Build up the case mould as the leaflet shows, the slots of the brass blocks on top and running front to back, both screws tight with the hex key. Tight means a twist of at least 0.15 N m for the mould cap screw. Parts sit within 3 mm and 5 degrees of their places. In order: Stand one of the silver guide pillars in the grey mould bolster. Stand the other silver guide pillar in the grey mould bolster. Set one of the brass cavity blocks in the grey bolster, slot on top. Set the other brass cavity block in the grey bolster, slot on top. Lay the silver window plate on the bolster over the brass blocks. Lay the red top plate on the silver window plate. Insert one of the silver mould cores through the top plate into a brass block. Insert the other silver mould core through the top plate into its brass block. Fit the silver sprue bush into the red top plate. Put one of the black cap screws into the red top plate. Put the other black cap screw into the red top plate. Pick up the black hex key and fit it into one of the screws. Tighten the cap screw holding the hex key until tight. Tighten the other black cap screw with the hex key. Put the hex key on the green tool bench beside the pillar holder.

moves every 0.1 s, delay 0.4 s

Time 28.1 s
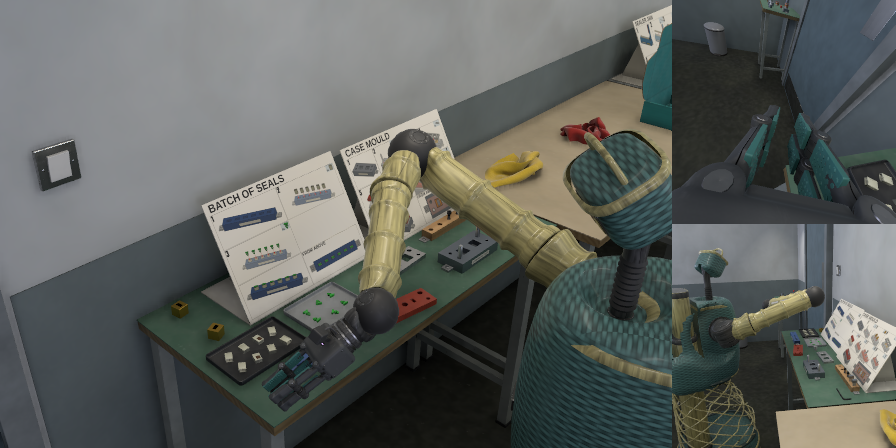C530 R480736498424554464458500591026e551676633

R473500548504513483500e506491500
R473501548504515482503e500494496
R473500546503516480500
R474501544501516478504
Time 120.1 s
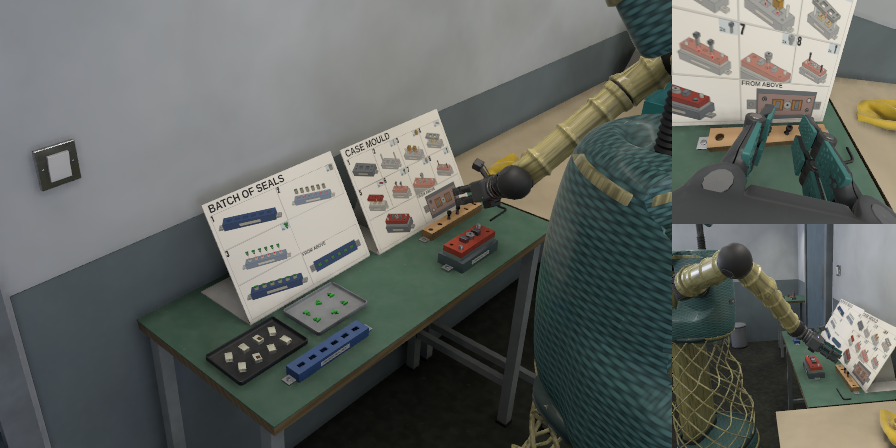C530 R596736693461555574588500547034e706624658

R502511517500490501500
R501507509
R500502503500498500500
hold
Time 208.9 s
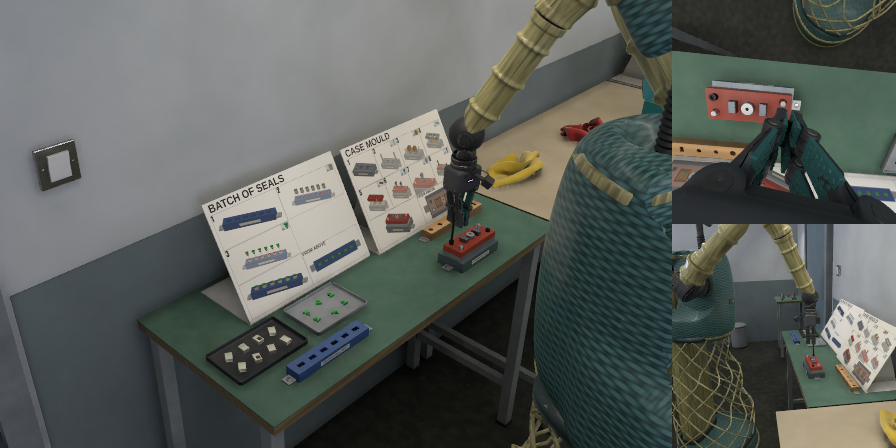C530 R584729648500600500412501453005e643569625

hold
R501500500500500500538
R500500499500484500500
R499500499500460500500e523505520
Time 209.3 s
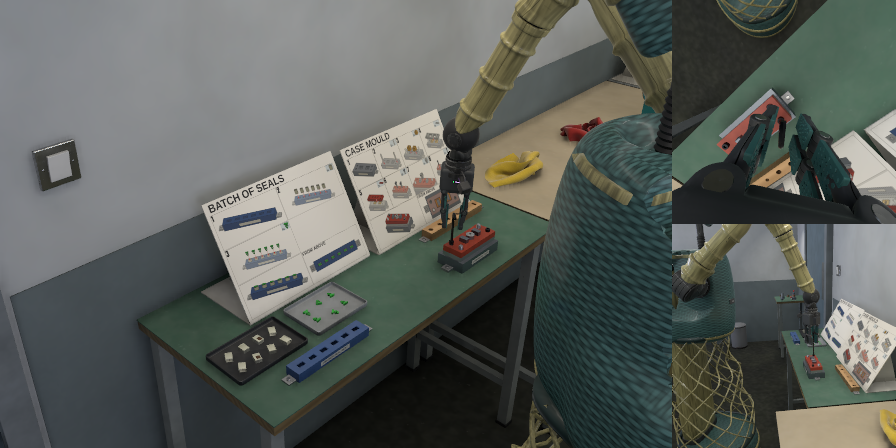C530 R581729648501600500403501523034e628566615

R500500500500445500500
R502500501500442500500
R501500500500442500500
R499500499500441500500e536517530
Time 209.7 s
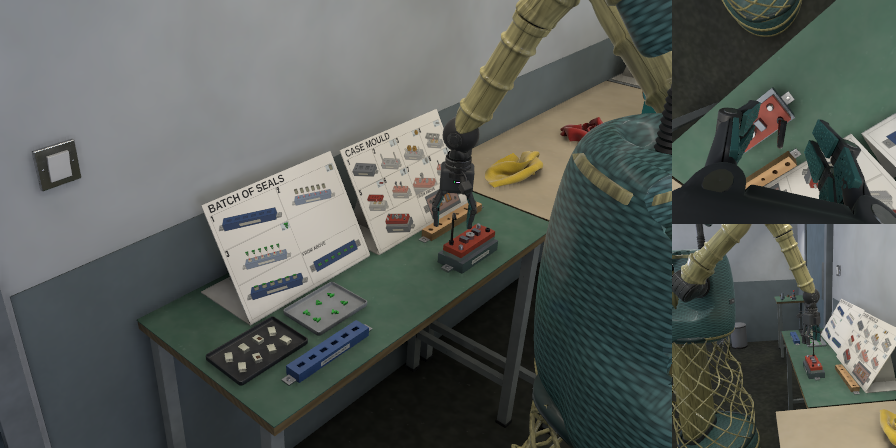C530 R581729647501600500400501506073e629566615

R499499500500441500500
R501500501500441500500
R501500500500441500500e532523525
R500500499500441500488
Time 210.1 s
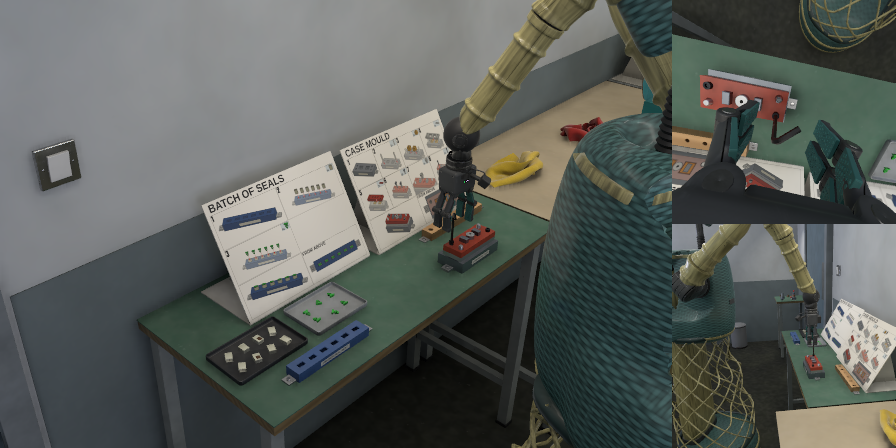C530 R581729647501600500432501427072e642570626

R500500500500443500500e528524521
R500500500500444500500
R500500500500444500470e522522516
R500500499500445500500
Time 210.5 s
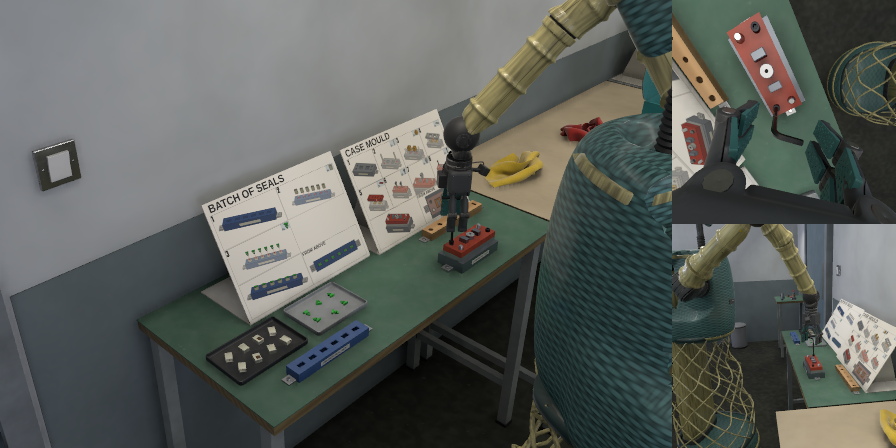C530 R581729648501600500516500401072e657579638

R500501499500455500500e515518511
R500500500500476500500
hold
hold
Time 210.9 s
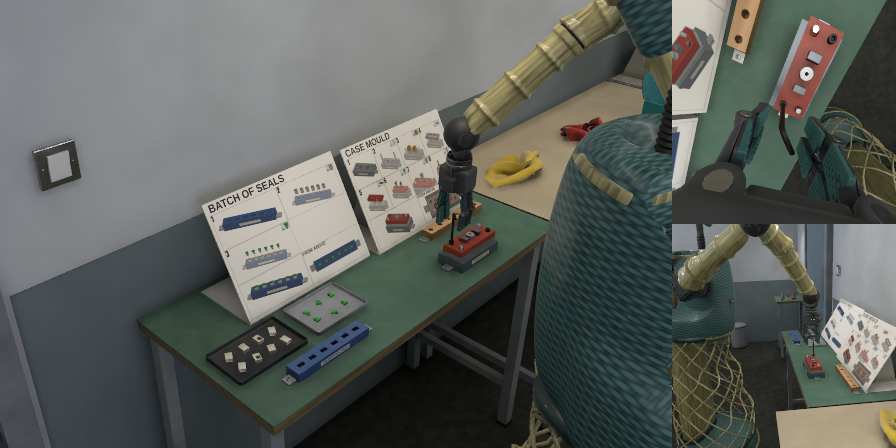C530 R581729648501600500585500447037e668589646

hold
hold
hold
R500501500
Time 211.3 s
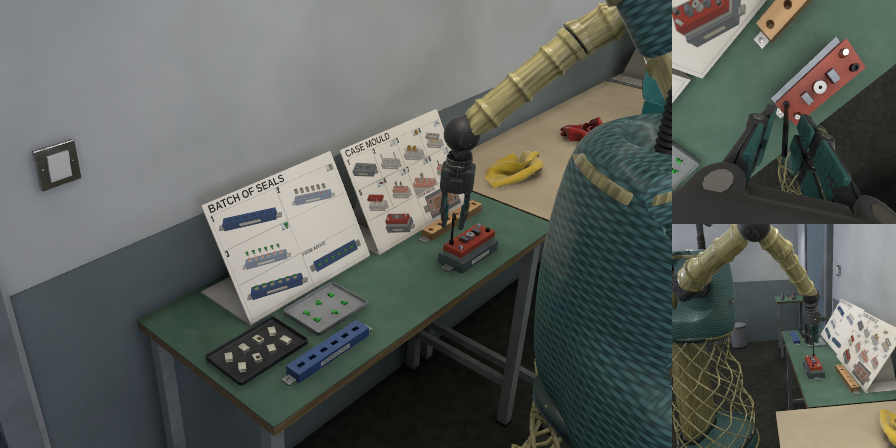C530 R581729648500600500597500477030e673594649

hold
hold
hold
R500500499500500500470
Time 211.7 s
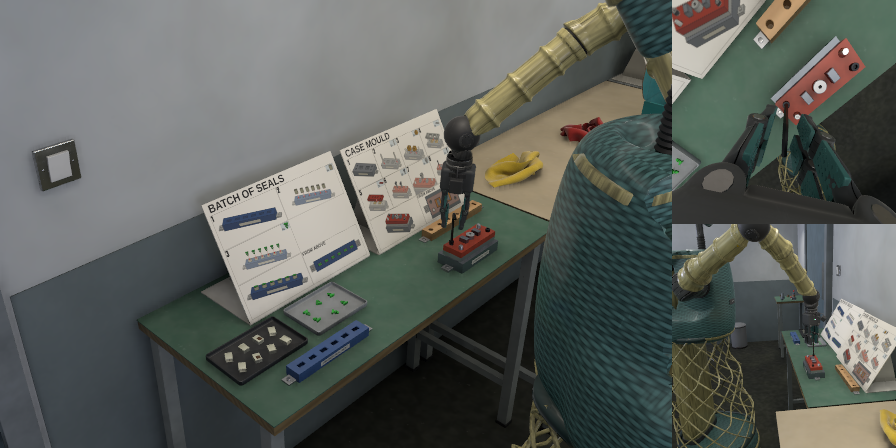C530 R581729648500600500597500476030e672593649

R500499499
R500499500
hold
hold
hold
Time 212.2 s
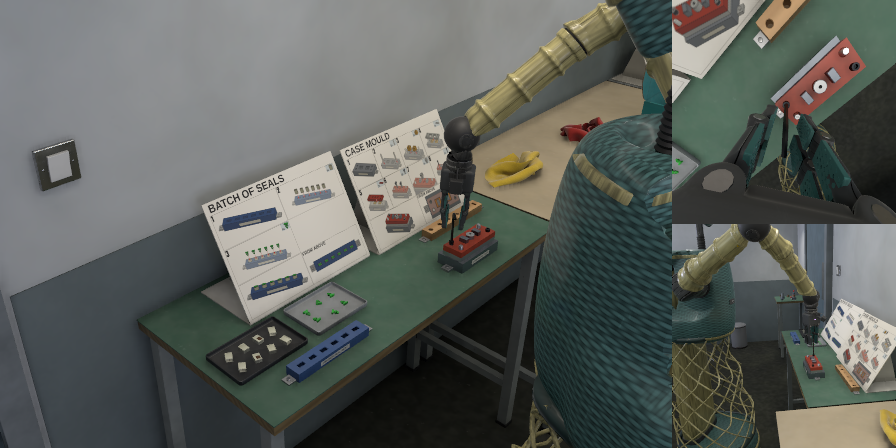C530 R581729648500600500597500476022e672594649

R499500500500508499500
R496500501500529499500e487491494
R495500503500547499500e481485490
R495500504501554499500e477482487
R496500505501556499500e475480485
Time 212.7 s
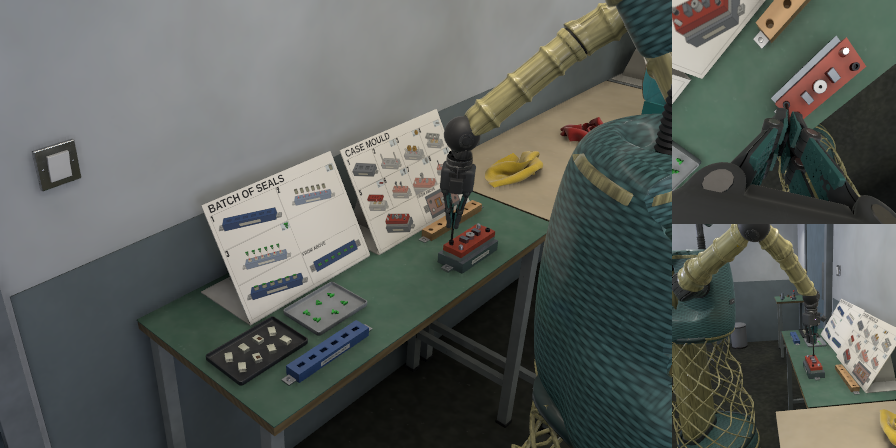C530 R581729648500600500597500476005e673594649

R497500506501557499500e474479483
R498500506500558499500e473480482
R500500506500559500500e472479479
R501500506501559499500e471480478
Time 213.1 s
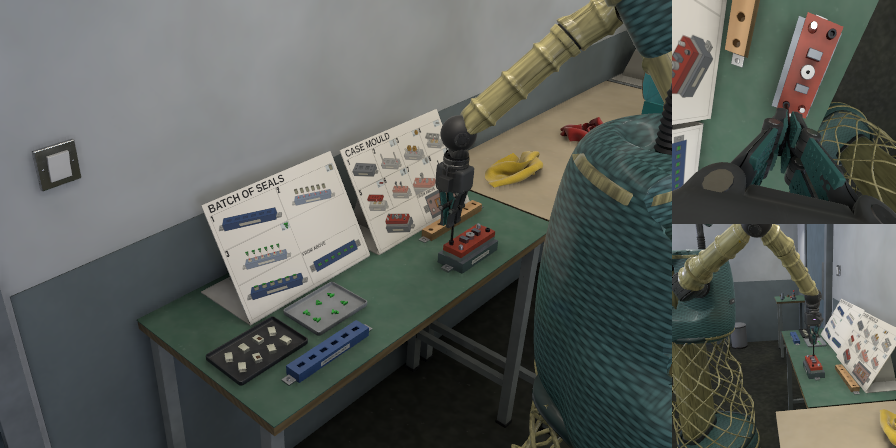C530 R579729649500600500567499425005e666589646

R503500506500559499500
R504500505500559499500
R505500504500559500500
R506500502501559499500
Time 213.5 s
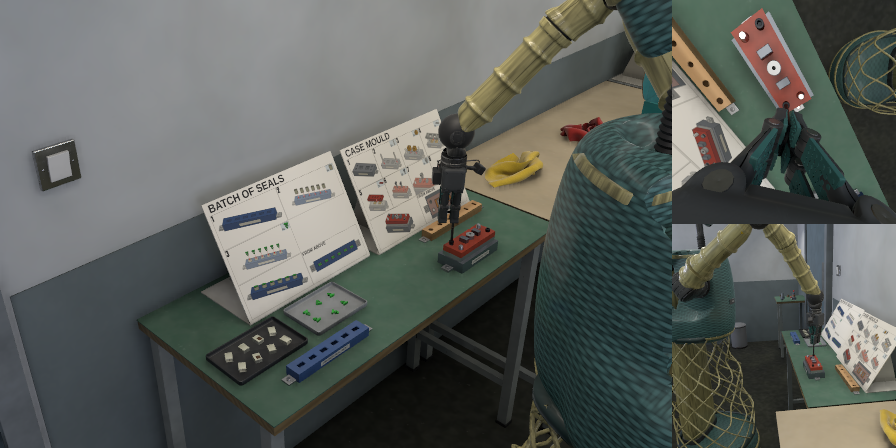C530 R579729652500600499485499401005e655580638

R507500501500559499500e470487475
R506500500500555500528e475490478
R504500500500534500500e484494486
Re493498494
